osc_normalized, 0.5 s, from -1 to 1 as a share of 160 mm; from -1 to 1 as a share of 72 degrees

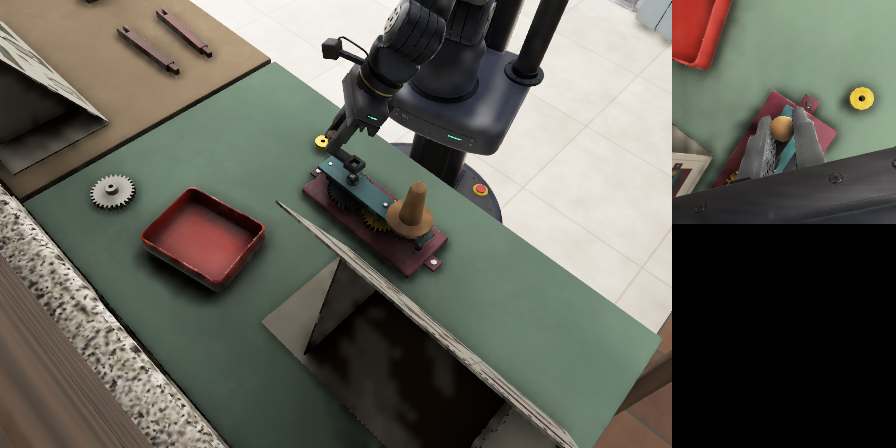R 471 -58 114, 28 -36 -89, -84 -55 -4, 18. Base. Camera 1043 220 761, -53 -24 -81, -48 87 6

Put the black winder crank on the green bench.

[0.004, -0.187, -0.006, 0.000, 0.000, 0.007, 1.00, 0.000, 0.000, 0.000]
